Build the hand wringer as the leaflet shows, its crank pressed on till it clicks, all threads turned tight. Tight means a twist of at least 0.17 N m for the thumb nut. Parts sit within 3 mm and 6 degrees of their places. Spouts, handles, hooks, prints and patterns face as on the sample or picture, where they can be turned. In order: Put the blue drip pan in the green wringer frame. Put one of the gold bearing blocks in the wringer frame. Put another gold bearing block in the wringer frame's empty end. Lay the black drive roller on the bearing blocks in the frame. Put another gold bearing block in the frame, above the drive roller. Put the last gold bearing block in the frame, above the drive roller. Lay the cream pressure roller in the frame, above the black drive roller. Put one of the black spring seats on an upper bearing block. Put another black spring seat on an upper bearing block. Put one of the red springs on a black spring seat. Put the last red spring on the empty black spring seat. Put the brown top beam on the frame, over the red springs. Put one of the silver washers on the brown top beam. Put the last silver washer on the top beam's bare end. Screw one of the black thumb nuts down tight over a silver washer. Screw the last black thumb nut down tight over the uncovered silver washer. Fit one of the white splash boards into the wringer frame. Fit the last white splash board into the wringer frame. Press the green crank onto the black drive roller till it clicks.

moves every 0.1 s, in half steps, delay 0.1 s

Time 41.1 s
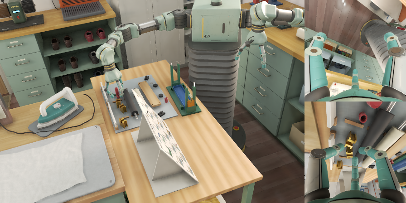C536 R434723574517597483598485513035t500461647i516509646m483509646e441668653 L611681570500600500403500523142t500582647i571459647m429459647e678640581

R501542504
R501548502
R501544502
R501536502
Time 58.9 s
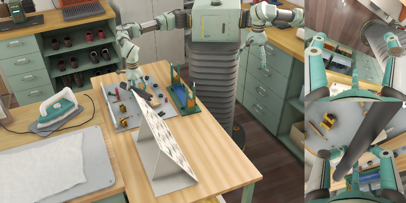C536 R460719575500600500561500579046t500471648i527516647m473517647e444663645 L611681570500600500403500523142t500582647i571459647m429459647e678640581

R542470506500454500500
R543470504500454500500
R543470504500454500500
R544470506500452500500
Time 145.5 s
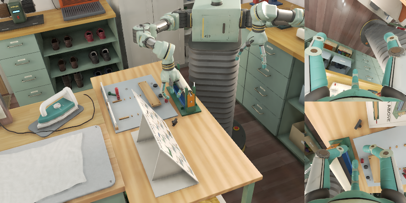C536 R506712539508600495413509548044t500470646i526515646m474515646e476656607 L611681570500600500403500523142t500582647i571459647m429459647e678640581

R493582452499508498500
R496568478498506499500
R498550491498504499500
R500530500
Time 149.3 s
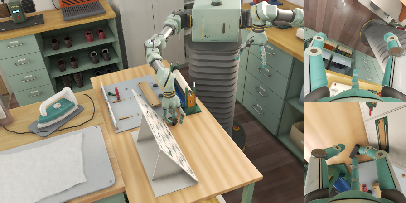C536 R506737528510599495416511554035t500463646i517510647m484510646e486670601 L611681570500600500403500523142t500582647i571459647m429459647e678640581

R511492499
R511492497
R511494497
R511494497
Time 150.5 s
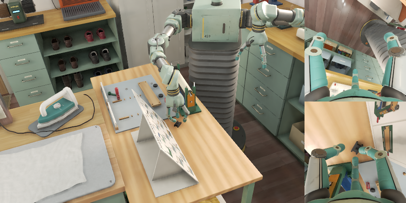C536 R510732526510599495416511554035t500463646i517510647m484510646e490668599 L612681570500600500403500523142t500582647i571459647m429459647e678640581

hold
hold
hold
R496500507504498507500t500505500i511507500m489506500
R493504509507498512500
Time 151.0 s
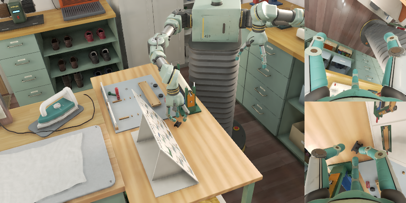C536 R510732526509599495416511554035t500463646i517510647m483510646e491667598 L611681570500600500403500523142t500582647i571459647m429459647e678640581

R493504509508498515500
R494504507507498510500t500502500
R496502507506498508500
Ri501500500
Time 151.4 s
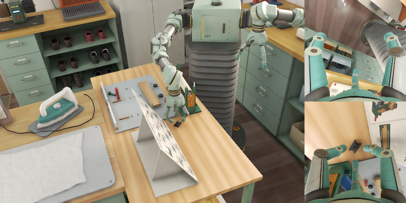C536 R509733526502600500415502553048t500468646i527516647m473516646e495667596 L612681570500600500403500523142t500582647i571459647m429459647e678640581

hold
hold
hold
R500512506499502502500
R500526508
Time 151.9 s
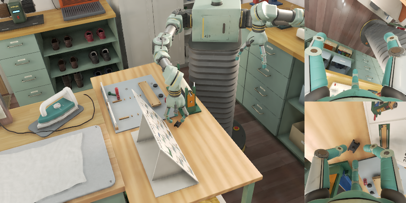C536 R509733527501600501415500553048t500468646i528516647m473516646e496667596 L611681570500600500403500523142t500582647i571459647m429459647e678640581

R500536508
R498534506
R499524504499500502500
R499516504
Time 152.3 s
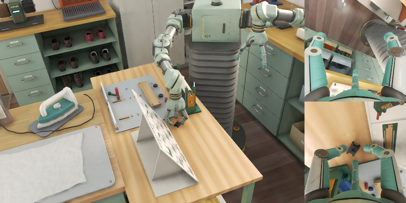C536 R509739527500600501415499553048t500468646i528516647m473516646e497670596 L612681570500600500403500523142t500582647i571459647m429459647e678640581

R498506506
R498502506500500500500
hold
hold
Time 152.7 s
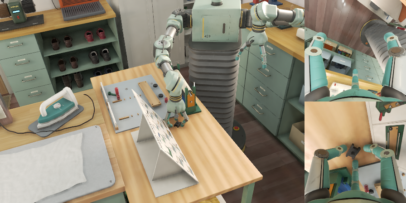C536 R509741527499600501415499553048t500468646i528516647m473516646e497671596 L612681570500600500403500523142t500582647i571459647m429459647e678640581

hold
R500498506
R500496506
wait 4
Rt500504501i498499501m502498501
hold
Rt500504501i497498501m502499501
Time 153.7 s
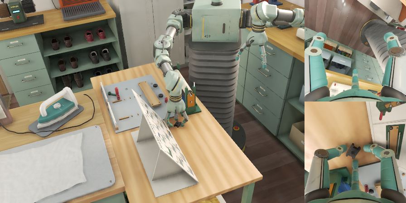C536 R509741527499600501415499553046t500470647i527516647m473515647e497671596 L612681570500600500403500523142t500582647i571459647m429459647e678640581

Rt500505500i496498500m504498500
Rt500505500i496498500m504498500
Rt500506499i495497499m504498499
Rt500507498m504498499
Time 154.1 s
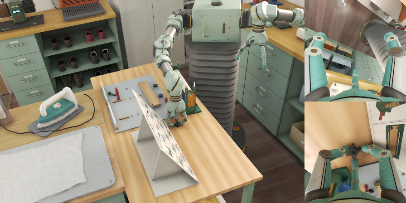C536 R509741527499600501415499553036t500475647i523514647m477513647e497671596 L612681570500600500403500523142t500582647i571459647m429459647e678640581

Rt500507498i496498499
Rt500507497i495497498m504497499
hold
Rt500504497i495496498m503496499
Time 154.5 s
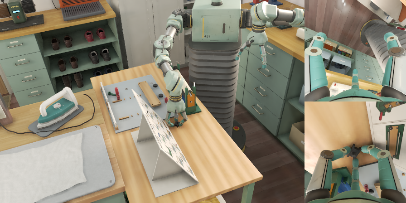C536 R509741527499600501415499553033t500478647i522514647m478514647e497671596 L612681570500600500403500523142t500582647i571459647m429459647e678640581

Rt500503498i496495498m503495499
Rt500502499i496494498m503494499
R499496504i496494498
R499486504
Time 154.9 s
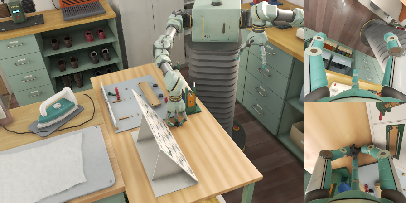C536 R509741527499600501415499553033t500477646i522512647m478512647e497671596 L612681570500600500403500523142t500582647i571459647m429459647e678640581

R499472504
R501448504500504500500
R500426506500510500500
R500398506500524500500
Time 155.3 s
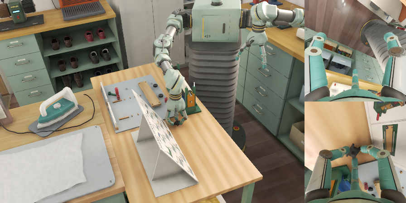C536 R509736527499600501416499554033t500476647i522511647m478511647e496667596 L612681570500600500403500523142t500582647i571459647m429459647e678640581

R500378506500536500500
R503366511500544500500
R512366518500546500500
R523374536500548500500
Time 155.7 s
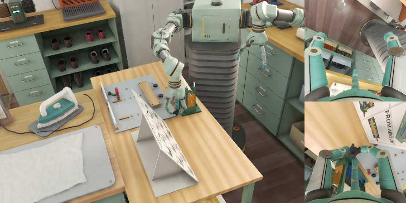C536 R509715528499600501429499570033t500476647i522511647m478511647e495653597 L612681570500600500403500523142t500582647i571459647m429459647e678640581

R539386553500548500500
R554408573500548500500e461454528
R565430587501546498500e459472526
R565454587501542498500
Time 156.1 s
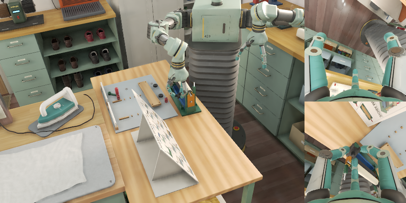C536 R516696536499600501452499588033t500476647i522511647m478511647e488644602 L612681570500600500403500523142t500582647i571459647m429459647e678640581

R557472576501536498500
R546484559502528501500
R534492543502520501500
R522494527502512501500
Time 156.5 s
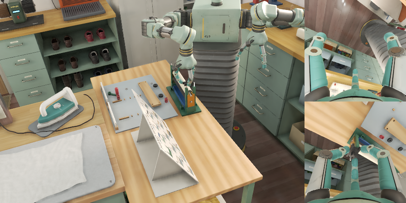C536 R526692549500600501471499596033t500476647i522511647m478511647e484642604 L611681570500600500403500523142t500582647i571459647m429459647e678640581

R512496518501506498500
R505496512501504498500
hold
hold
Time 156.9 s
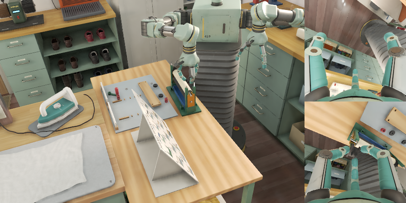C536 R528691551500600501475499597033t500476647i522511647m478511647e484643605 L612681570500600500403500523142t500582647i571459647m429459647e678640581

hold
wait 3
R501504504501500496500
R501510504504500495500
R501514504
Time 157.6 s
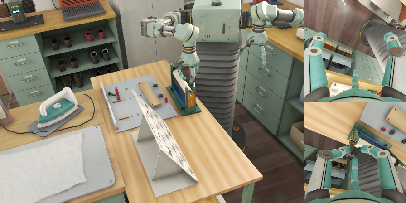C536 R529692552501600502476498597033t500476647i522511647m478511647e483643605 L612681570500600500403500523142t500582647i571459647m429459647e678640581

R499516504
R499522504
R499530504
R499538504
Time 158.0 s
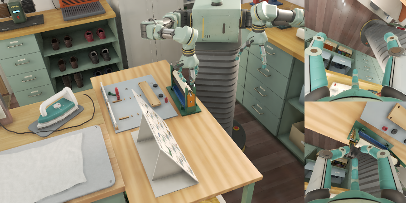C536 R529695552502600503476497597033t500476647i522511647m478511647e483646604 L612681570500600500403500523142t500582647i571459647m429459647e678640581

R499544502
R499548502
R499546502
R499542504
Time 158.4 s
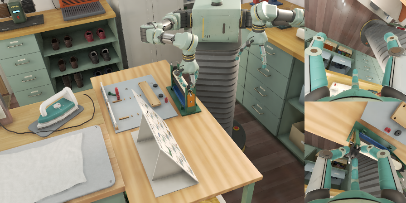C536 R529703552502600503476497597033t500476647i522511647m478511647e482652604 L612681570500600500403500523142t500582647i571459647m429459647e678640581

R499532504
R499522504
R499512504
hold
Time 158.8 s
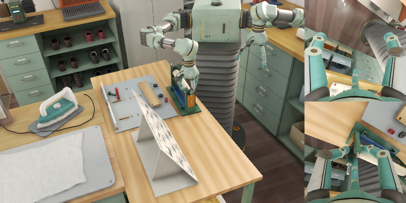C536 R529709552502600503476497597033t500476647i522511647m478511647e481655604 L611681570500600500403500523142t500582647i571459647m429459647e678640581

hold
hold
Rt500495500i503502500m497502500
Rt500497499
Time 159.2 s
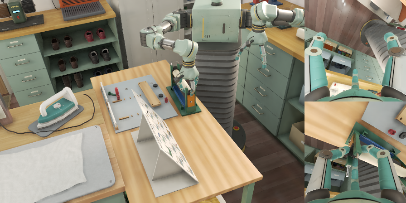C536 R529710552502600503476498597033t500475647i522511647m478511647e481655604 L611681570500600500403500523142t500582647i571459647m429459647e678640581

R499498502t500497499i503501499
Rt500496500i503502500m497502500
Rt500497500i502502500
Rm499502499
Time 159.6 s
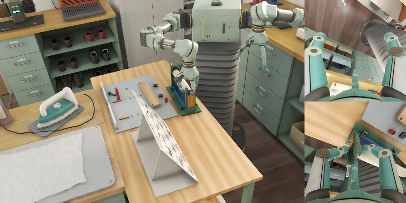C536 R529710552502600503476497597042t500471646i525513646m475513647e481655604 L612681570500600500403500523142t500582647i571459647m429459647e678640581

Ri501502500
hold
Rt500500501i500501500
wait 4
R499478504
R499458504
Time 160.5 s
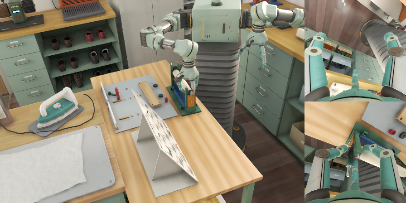C536 R529710552502600503476497597044t500470647i526515646m474515646e481655604 L612681570500600500403500523142t500582647i571459647m429459647e678640581

R499428502
R496414507
R472424525504498501500e487458517
R443452548508496502500
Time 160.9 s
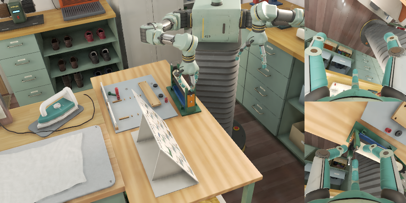C536 R528698552502600503476498597044t500470647i526515646m474515646e482646605 L612681570500600500403500523142t500582647i571459647m429459647e678640581

R416494568512496503500
R404524577511496505500
R403546579511498505500
R408560576511496505500
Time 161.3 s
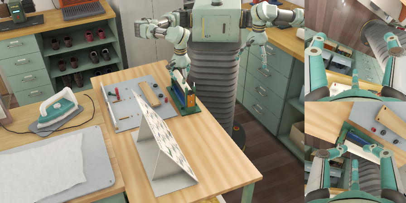C536 R515697563500600509473491596044t500470647i526515646m474515646e469647614 L611681570500600500403500523142t500582647i571459647m429459647e678640581

R418574568513496506500
R429588559513496506500
R451590542511498505500
R468582526509498505500
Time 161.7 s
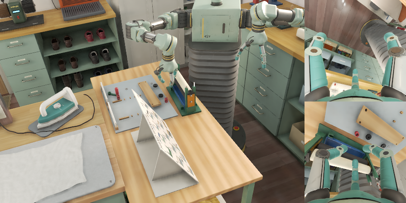C536 R500711574497599516472484595044t500470647i526515646m474515646e459654622 L611681570500600500403500523142t500582647i571459647m429459647e678640581

R485562515
R493546509503498503500
R499528504
R501514502
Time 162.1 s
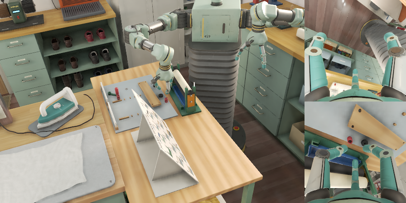C536 R497722577495598519471480594044t500470647i526515646m474515646e459659622 L611681570500600500403500523142t500582647i571459647m429459647e678640581

R501504502500500500500
hold
hold
hold
hold
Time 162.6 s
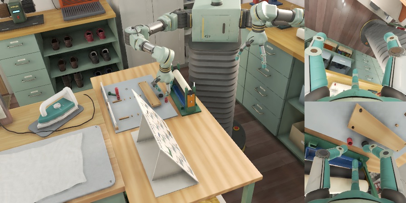C536 R497724577494598520471480594044t500470647i526515646m474515646e459660622 L611681570500600500403500523142t500582647i571459647m429459647e678640581

hold
R500498500
hold
hold
R501498502
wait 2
Rt500497500i490494501m510494501
hold
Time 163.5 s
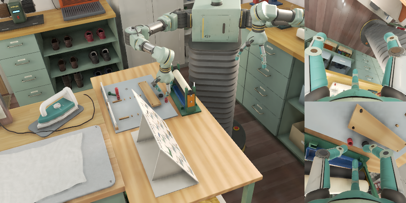C536 R497724577494598520471480594044t500470647i526515647m474515646e459660622 L611681570500600500403500523142t500582647i571459647m429459647e678640581

Ri489494500m511494500
Ri493496499
hold
hold
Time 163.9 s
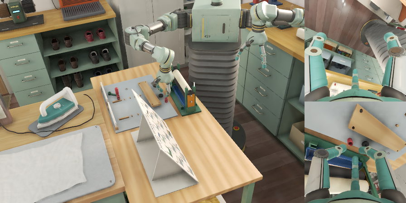C536 R497724577494598520471480594029t500467647i515508647m486508647e459660622 L611681570500600500403500523142t500582647i571459647m429459647e678640581

hold
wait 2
R501510502
R501526504
R501544504
